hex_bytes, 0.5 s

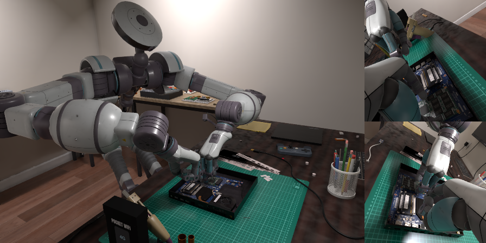R -5 451 712, 1 100 -1, 80 0 60, 0, tips 44 96 117, 40 136 150, 8 50 80. L 87 492 849, -1 100 -1, 51 2 86, 24, tips 22 -26 153, 23 -86 154, 9 -54 88. Base. Camera 1273, -1 31 95, 100 3 0

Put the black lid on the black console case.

800800800800800800FFF8008008008008008008008008008067FD8027F57FE7E0C2F7F48098047F87FA7FF801801811800800800
